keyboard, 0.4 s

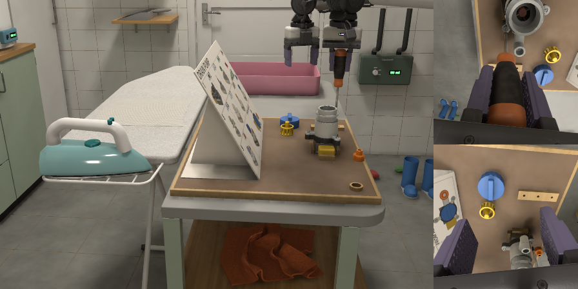R 254 306 1424, 1 100 -4, 99 0 15, 70. L 324 278 1230, 0 100 0, -97 0 26, 29. Base. Camera 523, -1 38 93, 100 1 0

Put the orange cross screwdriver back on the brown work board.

R> a35 f5 s78 k20 q5 l5 x46 L> a4 r53 s2 i2 q5 j1 x29
